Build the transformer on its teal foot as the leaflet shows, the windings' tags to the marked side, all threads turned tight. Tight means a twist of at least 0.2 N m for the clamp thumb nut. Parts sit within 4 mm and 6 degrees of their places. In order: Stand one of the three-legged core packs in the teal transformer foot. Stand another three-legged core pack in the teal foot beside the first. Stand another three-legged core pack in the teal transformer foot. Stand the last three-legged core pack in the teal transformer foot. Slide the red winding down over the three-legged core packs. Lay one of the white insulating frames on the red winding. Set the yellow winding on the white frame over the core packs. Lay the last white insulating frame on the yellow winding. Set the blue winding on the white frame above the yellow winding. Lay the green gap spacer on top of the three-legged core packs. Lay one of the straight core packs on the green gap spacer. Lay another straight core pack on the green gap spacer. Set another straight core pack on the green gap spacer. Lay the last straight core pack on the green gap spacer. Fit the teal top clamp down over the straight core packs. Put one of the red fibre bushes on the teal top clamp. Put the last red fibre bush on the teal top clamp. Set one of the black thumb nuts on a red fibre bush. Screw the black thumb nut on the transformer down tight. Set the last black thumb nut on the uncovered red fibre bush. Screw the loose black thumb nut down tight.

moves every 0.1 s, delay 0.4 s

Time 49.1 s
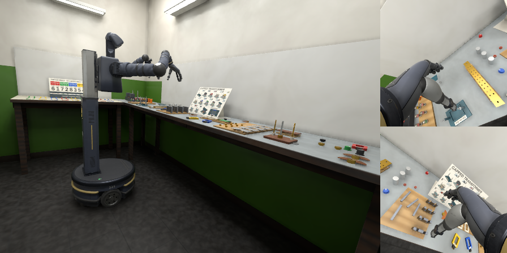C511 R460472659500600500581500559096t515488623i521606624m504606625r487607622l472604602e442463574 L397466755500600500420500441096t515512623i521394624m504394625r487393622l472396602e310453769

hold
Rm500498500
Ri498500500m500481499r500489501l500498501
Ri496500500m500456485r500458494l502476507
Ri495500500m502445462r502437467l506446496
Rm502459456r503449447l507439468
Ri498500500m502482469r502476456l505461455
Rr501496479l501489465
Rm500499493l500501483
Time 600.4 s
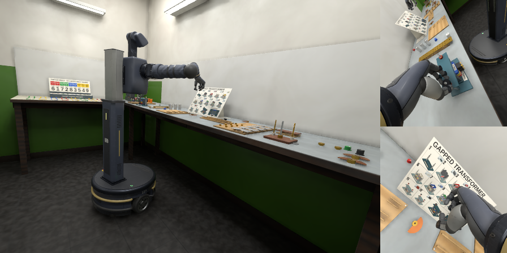C511 R517494646500600500568500573014t518526606i517567608m507543574r490540566l478539559e498463549 L352521786501600499424502565018t521472624i526439625m505438624r490460562l479461556e306466735

Lt496505501i498495501m501496501r500500502
Lt499502500i498498500r500500502l500500502
L499500500t500499500i499500500m501500500l500500502
L499500501500487500500r500500502e485496494
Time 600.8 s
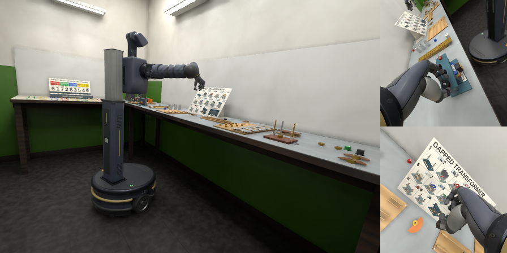C511 R517494646500600500568500573014t518526606i517567608m507543574r490540566l478539559e497463549 L352521786501600499424502565030t516476624i526431625m505431625r491460563l479461557e306466735

L500501501500466501500i499501500
L499500499500452500500
L498499499501448499500
L499498499501461499500t500491500i500505500m500504500
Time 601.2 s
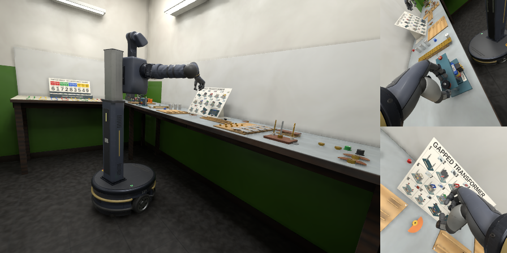C511 R517494646500600500568500573014t518526606i517567608m507543574r490540566l478539559e497463549 L352521786501600499420501560032t515477624i524430625m506430625r491460565l479461559e304465734

L501499499500482499500t500490500
Lt500495500i500505500m500504500
L501501501500499500500t500501500i500505500m500504500
Li500504500m500504500
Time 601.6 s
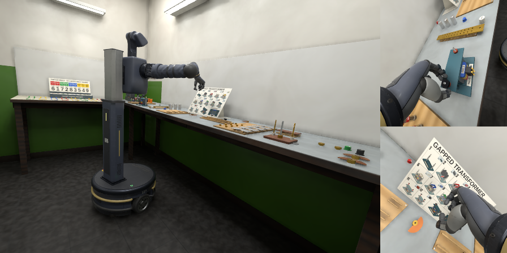C511 R517493646500600500568500573014t518526606i517567608m506543574r490540566l478539559e497463549 L351521786501600500400501499029t515475624i523432625m506431625r491460566l479461559e286464723

Lm500504500
Lt502482495i499507498m500505498r500500499l500500499
Lt504468488i498513495m499511495r500500497l500500497
Lt505459480i497518492m499516491l501500497
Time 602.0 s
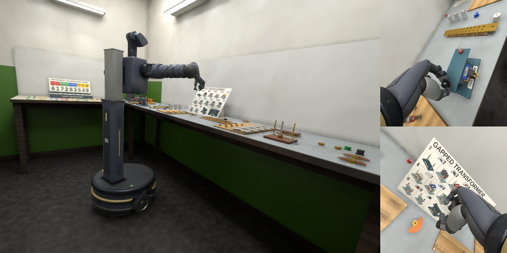C511 R517494646500600500568500573014t518526606i517567608m507543574r490540566l478539559e497463549 L352521786501600500400501494021t515473625i524438626m506438625r491460566l479461559e285464723

Lt506461482r500500497
Re500501500 L501499500500513500500t505469487i497516494m499513494r500500497l501499498e510497508
L501499499500534500500t505472490i498515495m499511495l500500498
L501500499500548500500r499500497l500500498
L501500499500552500500t501471488i498517493r499500497l500500498
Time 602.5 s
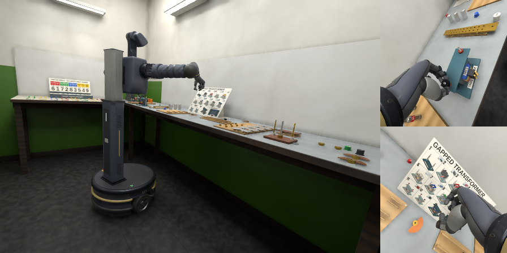C511 R517494646500600500568500573014t518526606i517567608m506543574r490540566l478539559e497463549 L351521787501600500400501494016t514469624i524438625m506439624r491460563l479461557e285465723

L501499498499539500500
L500499497499519500500t493475490i496517494m501508497r500499498l500499498
Lt489476490i496516494m501504498r500499498l500499498
hold
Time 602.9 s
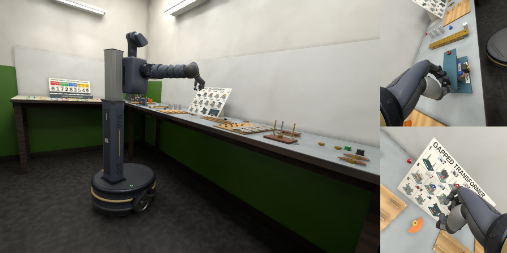C511 R517494647500600500568500573014t518526606i517567608m506543574r490540566l478539559e497463549 L352521787501600500418501558013t524468624i525438625m505442623r490460559l479460554e300465732

Lt486477491i498516494r500499499l500499499
Lt486478491m501504498
L499499497500501501500t485478491i498515495r500498499
Li497514495m501504498
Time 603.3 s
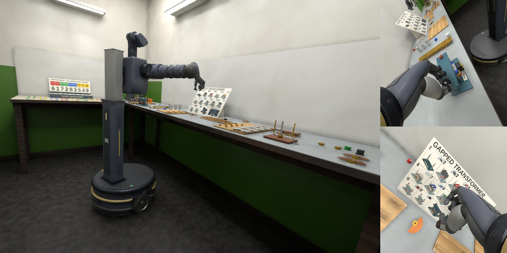C511 R517494647500600500568500573014t518526606i517567608m507543574r490540566l478539559e497463549 L352521787502600499424502565013t524468624i523437625m505442623r490459557l478459552e306466735

Lt491479492i497513495
L500499497t495490497i499506498m501502499
Lt502500500i501500500m500501500r500501500
Lt501501500i501499500m500499500
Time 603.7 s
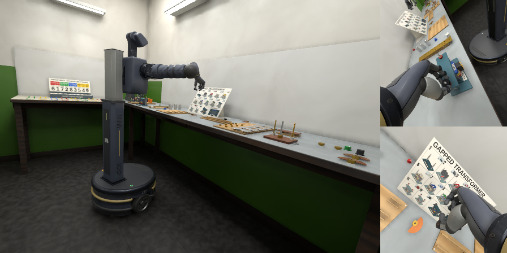C511 R517494647500600500568500573014t518526606i517567608m507543574r490540566l478539559e497463549 L352521787501600499424501565015t519469624i524437625m505441624r490458556l478458551e306466735

Lt500502500i500497500m500497500
Lt499502499i500496500m500495500
Lt498505499i499493500m500491500r500501502l500501502
Lt496506500m501491501r500501506l501502503
Lt496504500l501502506
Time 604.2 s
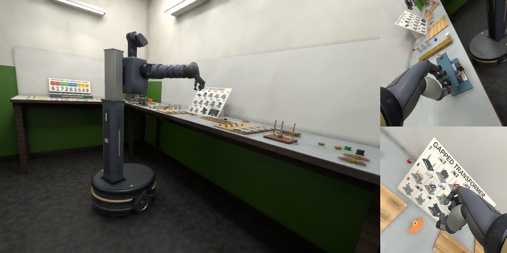C511 R517494647500600500568500573014t518526606i517567608m507543574r490540566l478539559e497463549 L352521787501600499424501565018t521472625i525436625m505441624r490458556l478458551e306466735

Lt496501501l500500504
Lt498499500i500501500r500500505l500501504
L499500500500487500500t499496500i499502500m500501500l500501503e485496494
L499500500500466500500t499499500i500501500r500500502l500500502
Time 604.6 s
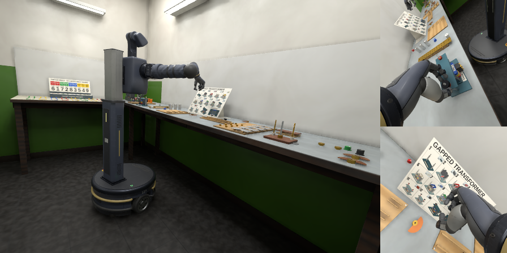C511 R517494646500600500568500573014t518526606i517567608m506543574r490540566l478539559e497463549 L352521786501600499424501565033t517478624i524429625m506430625r490460561l479460555e306466734

L499500500500452500500r500500501l501500501
L499500499500448500500t499500500i500501500
L500499499500461499500t500495500i500505500m500508500
L501499500501481498500m500509500
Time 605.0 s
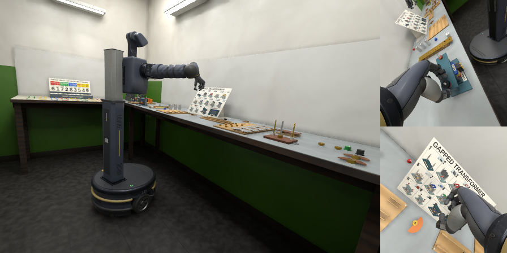C511 R518494646500600500568500573014t518526606i517567608m507543574r490540566l478539559e497463549 L352521786500600499416501554031t515476624i524430625m506430625r490460566l478461559e299464732

Lt500495500i500505500m500504500
Lt500501500i500505500m500504500
Lt501489497i499504498m500504498r500500499
Lt502473490i498511496m500512495r500500497l500500498
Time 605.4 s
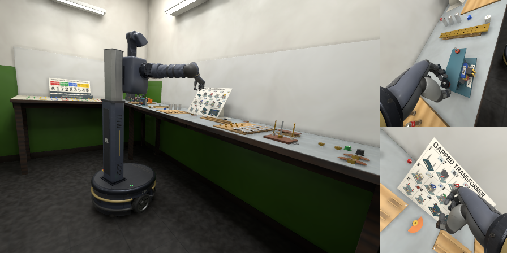C511 R517494646500600500568500573014t518526606i517567608m507543574r490540566l478539559e497463549 L352521786501600500400501495023t515473624i524434625m506436625r490460566l479461559e285464723

Lt505459480i497518492m499518490l500500497
Lt505458479i497519492m499519490r500500497
L500499500500513501500t504459479i497520492m499520489r500500497l501500497
Re500501500 L500499500500534501500r500500497e529498520
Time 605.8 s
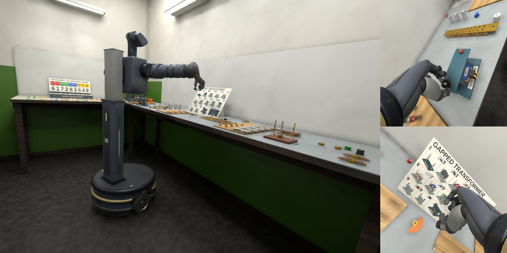C511 R517494646500600500568500573014t518526606i517567608m507543574r490540566l478539559e497463549 L352521786502600500400502494018t516471624i523438624m506438625r490460565l479461559e285464723

L501500500499548500500r500500497l501499498
L501499499499552500500t498463482i497520492m499518491r500500497l500500498
L500499497500539500500t493466484i497520492m499514493l500500498
L500499497500519500500t489469486i497518493m500510495r499499498l500500498
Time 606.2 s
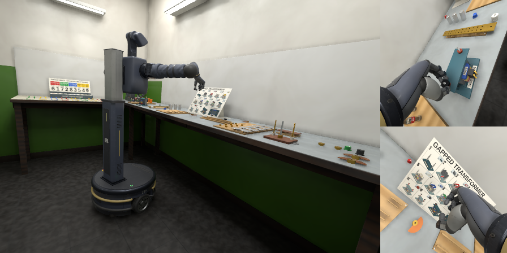C511 R517494646500600500568500573014t518526606i517567608m507543574r490540566l478539559e497463549 L351521786501600500400501508016t519469624i523438625m506439624r491460562l479461556e290464726

Lt487472488i497517494m501507497r499499498
Lt486475489i498515494m501505497l500499499
Lt485477491i498514495m501505498r500499499
Lt485479492i498513496m501504498l500499499
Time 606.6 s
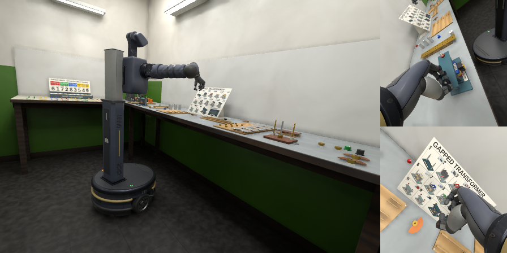C511 R518494647500600500568500573014t518526606i517567608m507543574r490540566l478539559e497463549 L352521787501600499423502564012t526467623i524438625m504444623r491460559l479461553e306465735

Lt486479492i498512496r500499499l500499499
L499499497t488479492m501503498r500499499
Lt492481493i498510496
Lt496491497i499505498m501502499
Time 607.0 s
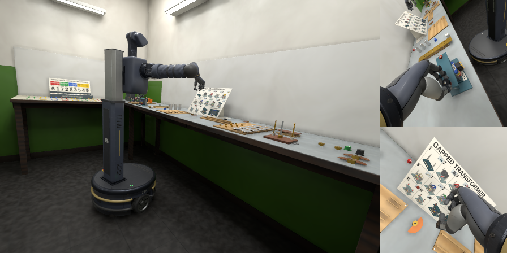C511 R517494647500600500568500573014t518526606i517567608m507543574r490540566l478539559e497463549 L352521787501600499424502565014t521469624i524437625m504443623r490459557l479460552e306465735

Lt501500500i499500500m500501500r500501501
Lt501501500i500499500m500499500
Lt500502500i500497500m500497500
Lt499503500i500496500m500495500
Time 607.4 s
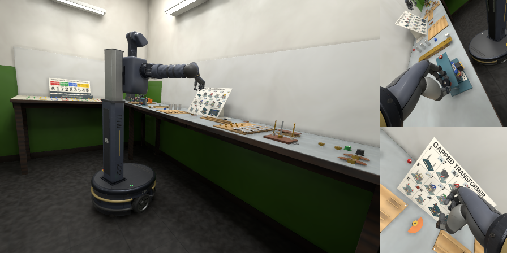C511 R517494647500600500568500573014t518526606i517567608m507543574r490540566l478539559e497463549 L352521787501600499424502565016t518470624i525437625m505442623r490458556l478459551e306465735

Lt498506500i500493501m500490501r500500502l500501502
Lt497505500i500495500m501489501r500500504l500501503
Lt497503500r500501503l501502506
Lt498500500m501497501r500501506
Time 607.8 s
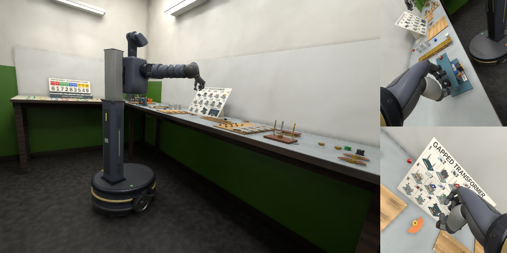C511 R517494646500600500568500573014t518526606i517567608m506543574r490540566l478539559e497463549 L352521786501600499424502565022t519474624i524434625m504439624r490459557l478459551e306465735

Lt499498500i499500500m501499501l501501504
L500500500500487500500t500495499i499501500m501500500r500500504l500500503e484496494
L500500500501466500500t500490499i499504500m501503499r500499501l500500501
L498499500500452500500t499500500i500501500m500501500r500500502l500500501
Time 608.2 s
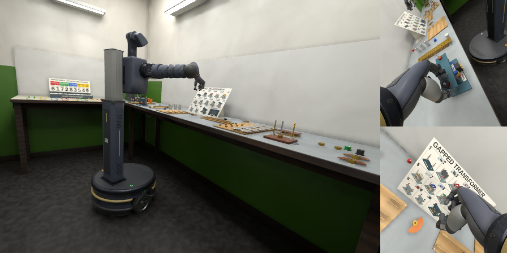C511 R517494646500600500568500573014t518526606i517567608m507543574r490540566l478539559e497463549 L352521786501600499424502565034t516478624i524429625m505429625r490460561l479461556e306465735

L498499499500448500500l500500501
L500499499500461499500i500504500m500508500
L502499500501481499500t500502500i500504500m500505500
Li500504500m500505500
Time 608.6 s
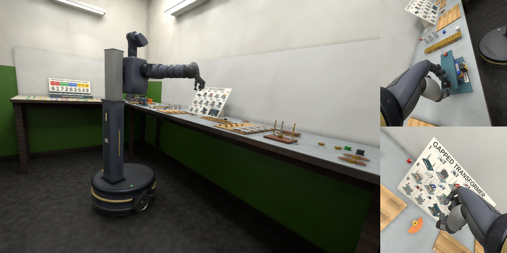C511 R517494646500600500568500573014t518526606i517567608m506543574r490540566l478539559e497463549 L352521787500600499404500529026t515472624i523432625m506431625r490460565l479461559e294464729

Li500504500m500504500
Li500504500m500504500
L499499499t500499500i500499500m500501500
Lt501487497i499504498m500505497r500499498l500500499
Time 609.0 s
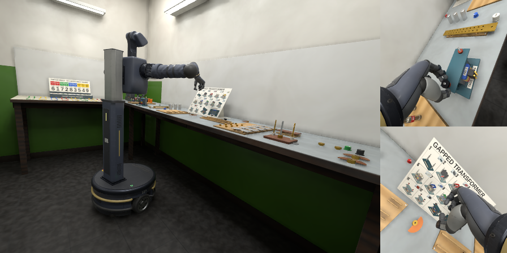C511 R518494646500600500568500573014t518526606i517567608m507543574r490540566l478539559e497463549 L352521787501600500400501494026t515476624i523435625m506436625r490460566l479461560e285464723

Lt503472491i498512496m499512494r500500497l501500497
Lt505460482i497520493m499520490
Lt503469488i498514495m499516493r500500497l501499497
L500500500500513500500t502472489r500500497l501500497
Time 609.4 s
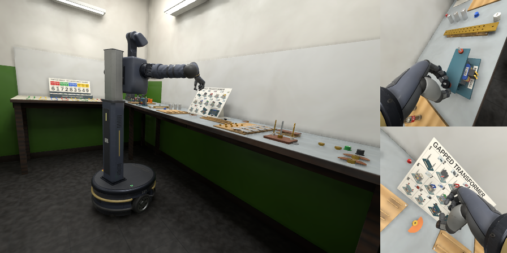C511 R517494646500600500568500573014t518526606i517567608m507543574r490540566l478539559e497463549 L352521786501600500400501494019t515472624i523438624m506438625r490460565l479461559e285464723

Re500501500 L500500500500534500500t502470488i498515494m498517492e528498520
L500500500500548500500t501471488m499516492r500500497l500500498
L500500499499552500500t499468486i498518493m499516492l500500498
L499500497499539500500t499465484i498520492r499500497
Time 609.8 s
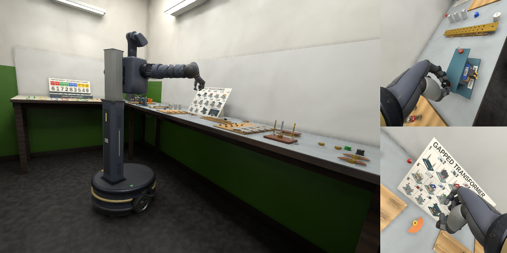C511 R517494646500600500568500573014t518526606i517567608m507543574r490540566l478539559e497463549 L352521786501600500400501508017t517470623i523438625m506439625r491460562l480461555e286464724

L499499497500519501500t498465483i498522491r499499497l500499498
L499499497t496466484m502510494
Lt495469486i497520492m502510495
Lt494470487m502510495r500499499l500499499
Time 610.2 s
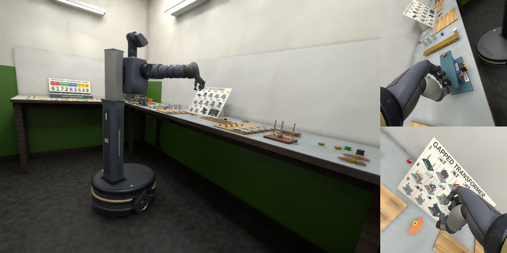C511 R518494647500600500568500573014t518526606i517567608m507543574r490540566l478539559e498463549 L352521787501600499423502564013t521469623i523437625m503445623r490460559l479461553e304465734

Lt492472488i497518493m500508496r500498499
Lt491475490i498517494m500507497l500499499
Lt490477491i498516494m500506497
Lt493480492i498514495m501505497
